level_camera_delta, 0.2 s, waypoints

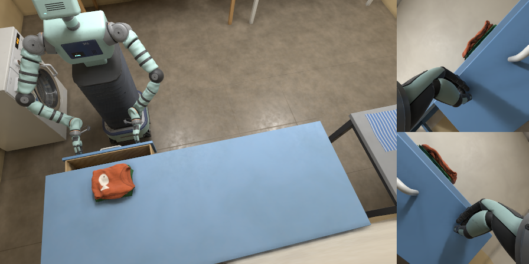R -731 1415 515, 15 73 -67, 16 -69 -71, 5, tips 13 31 104, 18 48 105, 3 49 105. L -380 1416 592, 14 73 -66, -15 68 72, 6, tips 13 -30 104, 18 -48 105, 4 -49 105. Base. Camera 2147, 0 90 43, 100 0 0

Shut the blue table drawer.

R507500474500500500503t500500500i500501500m500506502 L506500475500500500502t500500500i500500500m499498501 B500500500
